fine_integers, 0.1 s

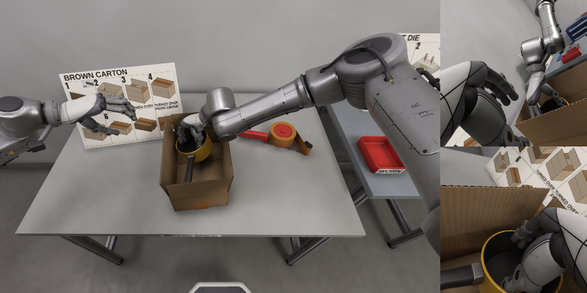R 613 101 901, -19 4 -98, 63 77 -9, 66, tips 13 17 137, 24 101 137, 8 98 136, -10 98 133. L 571 283 1052, 25 -52 -82, -36 74 -57, 59, tips 12 -13 134, 24 -88 135, 7 -89 135, -12 -89 132. Base. Head 0 52. Camera 132 3 1508, 62 0 -79, 0 -100 0
61317,10107,90071,-10077,-27683,348,6596,1283,1742,13726,2389,10135,13714,755,9781,13608,-1020,9828,13296,57089,28256,105166,-6392,28047,-8843,5895,1243,-1331,13441,2437,-8816,13539,653,-8877,13483,-1161,-8933,13152,0,0,0,-12,9023

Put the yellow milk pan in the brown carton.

61337,10106,87144,-10113,-27698,320,9740,918,-513,13398,2505,10729,13593,636,10774,13523,-1144,10997,13122,57062,28261,105177,-6386,28046,-8853,5903,1208,-1341,13438,2436,-8832,13540,652,-8892,13486,-1159,-8948,13153,-1,1,2,-14,9023
